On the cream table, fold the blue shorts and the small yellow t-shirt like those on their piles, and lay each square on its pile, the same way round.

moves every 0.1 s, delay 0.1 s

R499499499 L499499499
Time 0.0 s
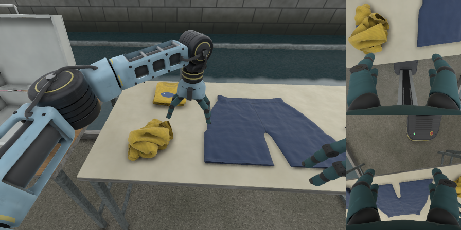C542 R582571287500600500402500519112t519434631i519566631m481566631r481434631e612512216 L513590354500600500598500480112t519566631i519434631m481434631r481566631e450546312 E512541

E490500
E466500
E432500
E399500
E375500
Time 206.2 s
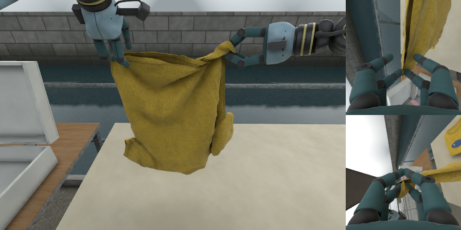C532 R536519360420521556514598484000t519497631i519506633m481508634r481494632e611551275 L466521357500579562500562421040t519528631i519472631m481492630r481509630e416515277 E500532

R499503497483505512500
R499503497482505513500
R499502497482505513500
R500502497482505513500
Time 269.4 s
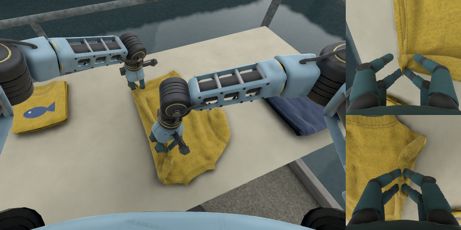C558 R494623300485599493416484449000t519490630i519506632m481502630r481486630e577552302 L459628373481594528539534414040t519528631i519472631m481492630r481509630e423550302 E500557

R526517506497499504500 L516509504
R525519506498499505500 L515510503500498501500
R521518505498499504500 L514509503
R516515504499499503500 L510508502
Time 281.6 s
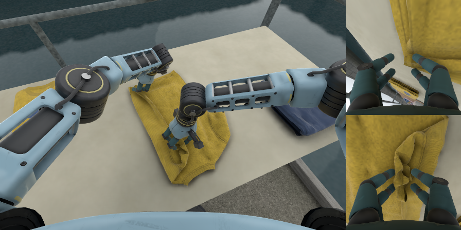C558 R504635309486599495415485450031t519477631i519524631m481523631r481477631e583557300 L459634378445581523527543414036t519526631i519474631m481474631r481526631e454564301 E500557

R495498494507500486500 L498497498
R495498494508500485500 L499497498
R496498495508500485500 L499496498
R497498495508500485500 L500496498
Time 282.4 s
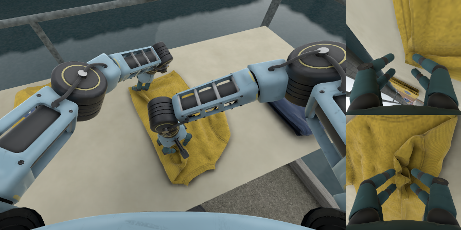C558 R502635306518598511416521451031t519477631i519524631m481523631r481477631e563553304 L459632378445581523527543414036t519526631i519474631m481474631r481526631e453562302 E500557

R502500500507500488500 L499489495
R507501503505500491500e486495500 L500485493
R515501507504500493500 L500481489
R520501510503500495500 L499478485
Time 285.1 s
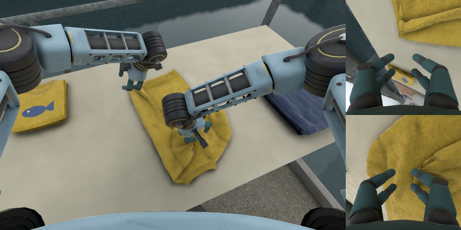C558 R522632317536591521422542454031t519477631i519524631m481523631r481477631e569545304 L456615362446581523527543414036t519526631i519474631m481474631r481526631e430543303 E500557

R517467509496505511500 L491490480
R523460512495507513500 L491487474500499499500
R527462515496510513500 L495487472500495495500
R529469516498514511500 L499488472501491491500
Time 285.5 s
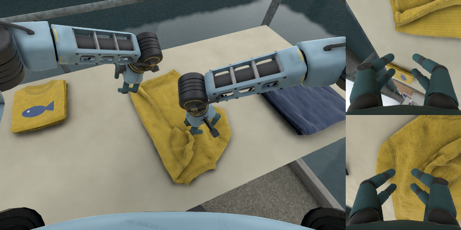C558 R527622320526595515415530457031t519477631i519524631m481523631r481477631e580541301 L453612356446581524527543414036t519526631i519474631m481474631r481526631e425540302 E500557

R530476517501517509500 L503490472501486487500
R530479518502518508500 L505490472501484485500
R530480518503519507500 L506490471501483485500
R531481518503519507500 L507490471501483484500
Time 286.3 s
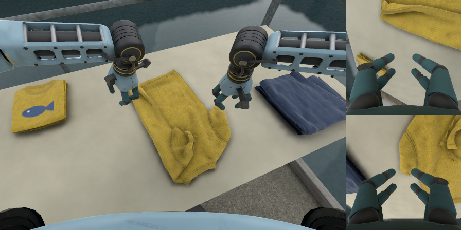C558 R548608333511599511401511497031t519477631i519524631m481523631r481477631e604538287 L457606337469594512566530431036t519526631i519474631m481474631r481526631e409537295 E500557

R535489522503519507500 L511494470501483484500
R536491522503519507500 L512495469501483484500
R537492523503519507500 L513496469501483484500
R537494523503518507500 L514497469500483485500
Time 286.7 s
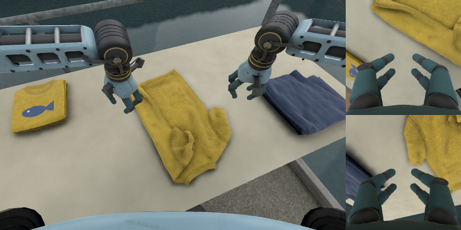C558 R559604341505599512402502519031t519477631i519524631m481523631r481477631e610538281 L461604327485598509583518447036t519526631i519474631m481474631r481526631e401538291 E500557

R532496520502516506500 L513498474500486487500
R525498515502512504500 L511499479500489489500
R515499509501508502500 L507499487
hold
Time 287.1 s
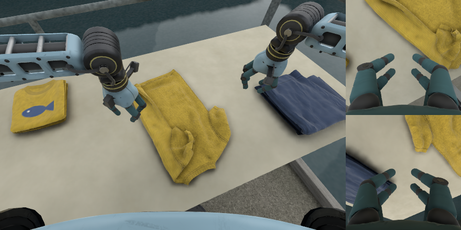C558 R570603348500599513407495536031t519477631i519524631m481523631r481477631e613540278 L466603319498600509592505461036t519526631i519474631m481474631r481526631e396540287 E500557

hold
hold
hold
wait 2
B500496505
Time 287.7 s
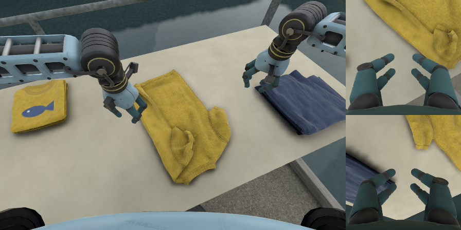C558 R571603349500599514408495538031t519477631i519524631m481523631r481477631e613540278 L466603318500600509592503462036t519526631i519474631m481474631r481526631e395540286 E500557

B500489514
L500500499 B501480526
B501473537
B502465547
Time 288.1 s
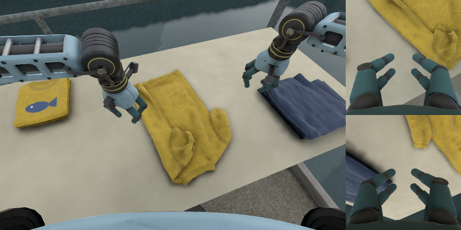C558 R571603349500599514408495538031t519477631i519524631m481523631r481477631e613540276 L467603318500600509592503462036t519526631i519474631m481474631r481526631e396540288 E500557

B502458556
B503452564
B503448571
R501500499 B504443576
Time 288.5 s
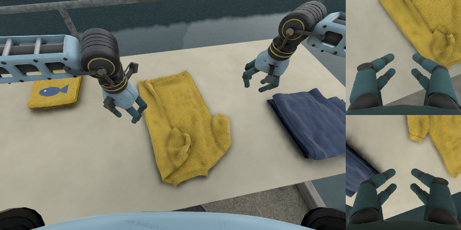C558 R571603349500599514408495538031t519477631i519524631m481523631r481477631e612540275 L466603318500600509592503462036t519526631i519474631m481474631r481526631e395540289 E500557

B505440580
B505438583
B505437585
B505437585
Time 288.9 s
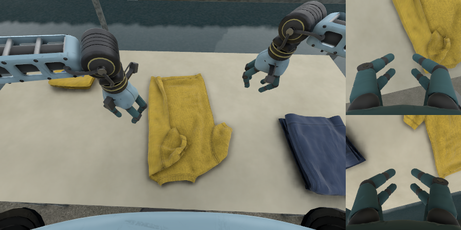C558 R571603349500599514408495538031t519477631i519524631m481523631r481477631e611540275 L466603318500600509592503462036t519526631i519474631m481474631r481526631e394540290 E500557

B505438583
B505441580
B505444575
B504448569
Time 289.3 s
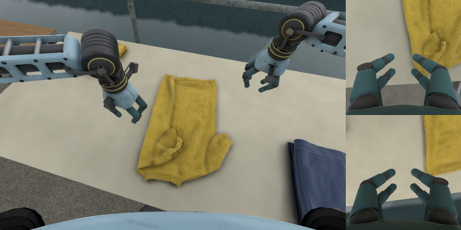C558 R571603349500599514408495538031t519477631i519524631m481523631r481477631e612540278 L466603318500600509592504462036t519526631i519474631m481474631r481526631e395540287 E500557

B503454562
B502460554
B501467544
B501475534
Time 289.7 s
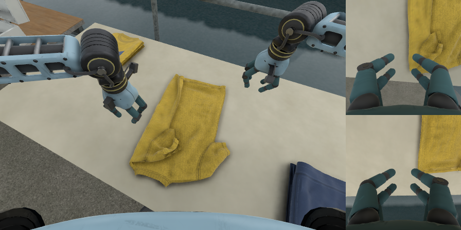C558 R570603349500599514408495538031t519477631i519524631m481523631r481477631e611540276 L466603318500600509592504462036t519526631i519474631m481474631r481526631e394540288 E500557

B501483523
B500491512
hold
hold
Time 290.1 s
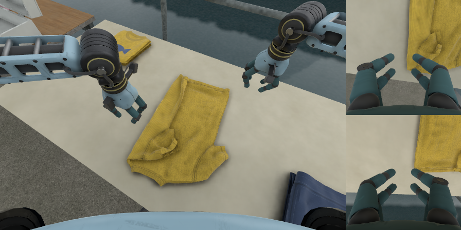C558 R570603349500599514408495538031t519477631i519524631m481523631r481477631e612540277 L466603318500600508592504462036t519526631i519474631m481474631r481526631e394540286 E500557

hold
hold
hold
R499501502t500502500i500499500m500499500r500501500 L511500494500501500500t500499500i500501500m500502500r500498500
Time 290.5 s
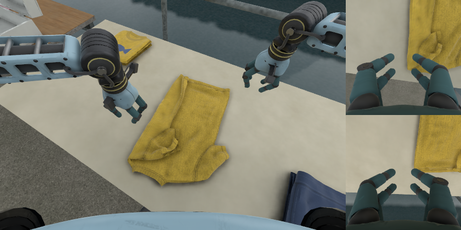C558 R571603349500599514408495538031t519477631i519524631m481523631r481477631e613540278 L466603318500600509592503462036t519526631i519474631m481474631r481526631e395540286 E500557

R497501505499500500500t500506499i500491498m500491498r500509498 L522501487499502500500t500495499i500507499m500507499r500493499
R494504509498499499500t500504500i500496500m500496500r500504500 L539503479498503500500t500499500i500501500m500501500r500499500
R493508512498499499500t500507498i500489497m500489497r500511497 L551505474497504500500t500495499i500507498m500506498r500493498
R491512515498499499500t500499501i500501501m500501501r500499501 L559509471497504500500t500501500i500499500m500498500r500502500
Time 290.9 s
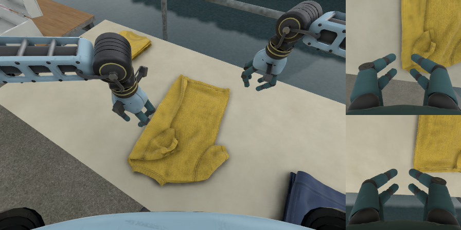C558 R569604352501599512407496537020t519482630i519518630m481518630r481482630e610540281 L477604313500600507591503459030t519523631i519477631m481478631r481523631e403540292 E500557

R491515516498499499500t500499501 L560511471497504500500
R489517516498499499500 L559514471497505499500i500497501m500497501r500503501
R488519516498499499500t500499500 L558517473497505499500e557508520
R487521516498499499500 L556519474497505499500e558509515
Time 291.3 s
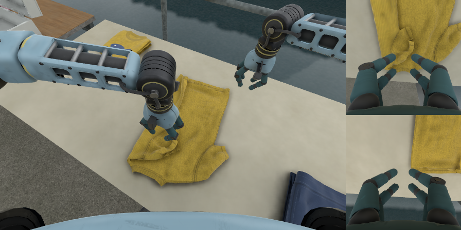C558 R566609356501600509407498537022t519481631i519519631m481519631r481481631e605541286 L495608304499600504589502455031t519524631i519477631m481476631r481524631e417541299 E500557

R487523516498499499500 L555521475497505499500
R487526516498499499500 L554524477498505499500
R486528516498499500500 L553527479499505499500
R485533516498499501500 L552533480500506499500
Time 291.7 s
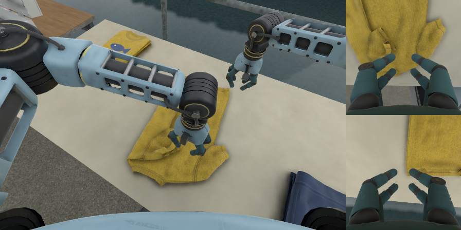C558 R562618362502600506407500535023t519480631i519519631m481519631r481481631e598545292 L513615296499600500586501450032t519524631i519476631m481476631r481524631e437544304 E500557

R484536516499498501500 L549537482500506499500
R486533514 L541535485500505499500
R488527511500499500500 L531529489500504499500
R493516506 L518518494
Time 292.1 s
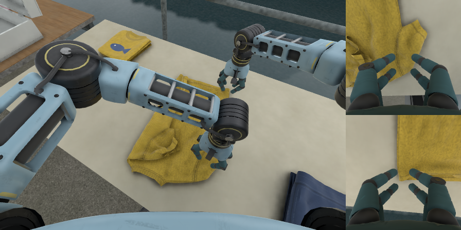C558 R557629368501600504406500534023t519480631i519520631m481519631r481481631e588552298 L529627291499600499583501444032t519524631i519476631m481476631r481524631e455552302 E500557

R496507502500500500500 L508509497
hold
hold
hold
hold
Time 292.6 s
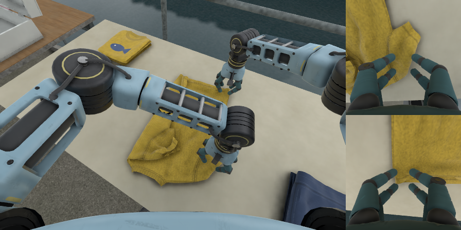C558 R556632369501600503406500534023t519480631i519520631m481519631r481481631e584555300 L533630290499600500582500443032t519524631i519476631m481476631r481524631e460555301 E500557

hold
R499499499 L498500500
hold
hold
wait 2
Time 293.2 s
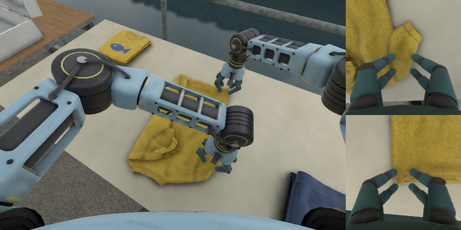C558 R556632369501600503406500534023t519480631i519520631m481519631r481481631e584555300 L533630290500600500582500443032t519524631i519476631m481476631r481524631e460555301 E500557

R500503498 L499505499500501499500
R500508498500499500500 L499511498
R501511497499499500500 L499515498500502500500
R500512497 L500516498501502500500
R500512497499499500500 L500516498501502500500
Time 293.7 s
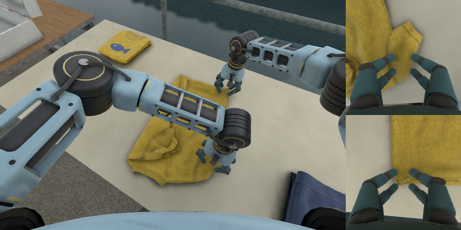C558 R557635369501600503406500533023t519480631i519520631m481519631r481481631e584556300 L533634290500600500581500442032t519524631i519476631m481476631r481524631e461557301 E500557

R500512497 L500516498500502500500
R500508497 L499511499
L499505499
hold
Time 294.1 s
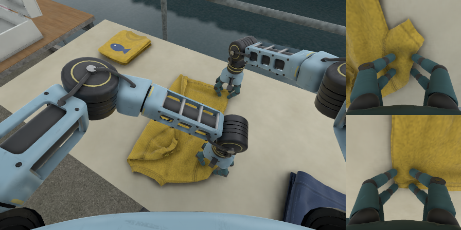C558 R557639368501600502405500532023t519480631i519519631m481519631r481481631e583558300 L533639290500600500580500440031t519524631i519476631m481476631r481524631e461559300 E500557

hold
hold
Rt500505500i500496500m500495500r500505500 Lt500496500i500504500m500505500r500495500
hold
Ri500496500m500495500r500505500 Lr500495500
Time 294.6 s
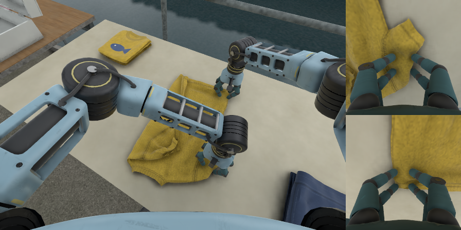C558 R557639368500600502405500532020t519482631i519518631m481518631r481482631e583558300 L533639290500600500580500440029t519522631i519477631m481478631r481522631e462559300 E500557

Rt500505500i500496500m500495500r500505500 Lt500496500i500504500m500505500r500495500
Rt500505500i500496500m500495500r500505500 Lt500496501i500504501m500505500r500495500
Rm500495500r500505500 Lm500505500r500495500
Rt500505500i500496501m500495500r500505500 Lt500496500i500504501m500505500r500495500
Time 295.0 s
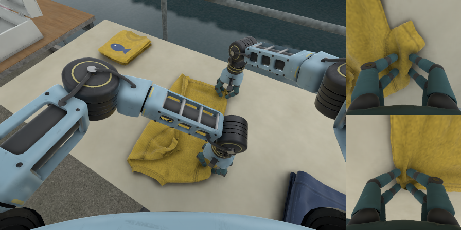C558 R557639368501600502405500532010t519488631i519514631m481513631r481488631e583558300 L533639290500600500580500440020t519518631i519481631m481483631r481517631e462559300 E500557

Rt500505500i500496501m500495500r500505500 Lt500494500i500505500m500505500r500495500
Rt500505500m500494500r500505500 Lt500494500i500505500m500505500r500495500
Rt500505500i500495500m500494500r500506500 Lt500495500i500505500m500505500r500494500
Rt500505500i500495500m500493500r500506500 Lt500494500i500505500m500505500r500494500
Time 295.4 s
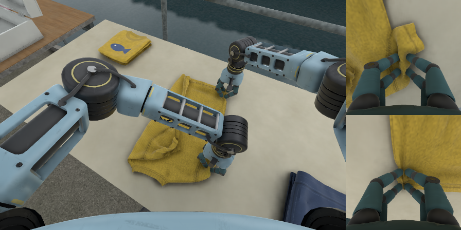C558 R557639369501600502405500532002t519493631i519511631m481509632r481491632e583558300 L533639290500600500580500440011t519512632i519485631m481487631r481512631e462559300 E500557

Rt500506500i500494500m500492499r500507499 Lt500494500i500505500m500506500r500494500
Rt500504499i500497499m500495498r500505498 Lt500494500i500505500m500506500r500494500
Rt500512494i500484492m500482491r500518491 Lt500493499i500505500m500507499r500493499
Rt500520489i500471484m500470482r500530482 L499501499500500500500t500493499i500501500m500508499r500492499
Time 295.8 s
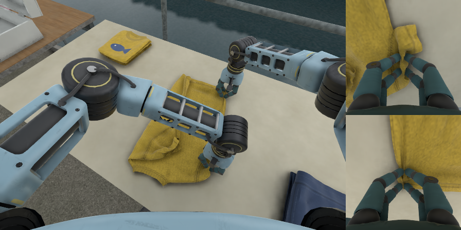C558 R557638369501600502405500532000t519494633i519511633m481508633r481492633e583558300 L533639290500600500580500440003t519507632i519488632m481490633r481508633e462559301 E500557

Rt500525484i500464476m500463474r500537474 Lt500493497i500509497m500511496r500489496
Lt500485492i500522489m500524487r500477487
Lt500477486i500533480m500535477r500466477
Lt500476485i500535478m500537475r500464474
hold
L500502499
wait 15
R499499499 L498496500499499498500
R498496499501500500500 L496490501498498496500
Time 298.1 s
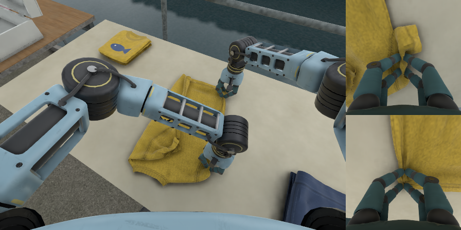C558 R557638369501600502405500532000t519495632i519511632m481507633r481493633e583558300 L533638290500600500580501440000t519505632i519489631m481491633r481507633e462559301 E500557

R497492500502500499500 L492482503497496494500
R495488500503500499500 L487476505496495493500
R493486500504500497500t500524485 L482474506494493490500
R491486501505501495500 L478476508493492488500
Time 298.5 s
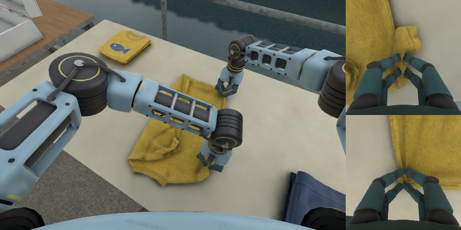C558 R556637368501600504405500532000t519495632i519511632m481507633r481493633e584556299 L531634291505600498582494443000t519505632i519489631m481491633r481507633e455557302 E500557

R489488502505501494500 L475481509492491486500
R488491503505502494500 L473486510491492486500
R488494503504502494500 L472493510491492485500
R488497503502502494500 L472498510492493485500
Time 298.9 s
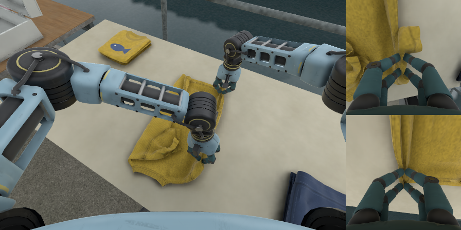C558 R553633370507599509406503533000t519495632i519510632m481507633r481492633e584553300 L524627294521597490585477452000t519505632i519489631m481491633r481507633e438556304 E500557

R487499503501501494500 L472502510492494484500
R487501504500501494500 L472504510492495484500
R487504504500502494500 L472508510492496485500
R488506504500502495500 L473512510493497486500
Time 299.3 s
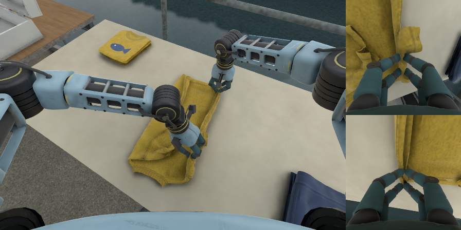C558 R550632371514598511407509535000t519495632i519510632m481507633r481492633e578553302 L515626297539591483582458462000t519505632i519489631m481491633r481507633e419561300 E500557

R489507503500502496500 L477514508494498488500
R492507501500502497500 L482513506495499491500
R495504500500501498500 L490508503497499495500
hold
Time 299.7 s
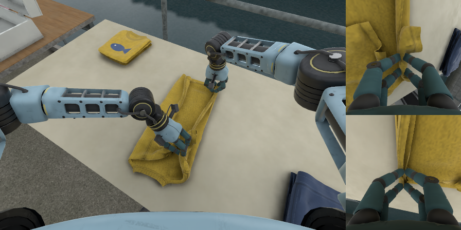C558 R546635373519598510408514538000t519495632i519510632m481507633r481492633e571556303 L508630300553582478576443468000t519505632i519489631m481491633r481507633e407566293 E500557

hold
hold
hold
hold
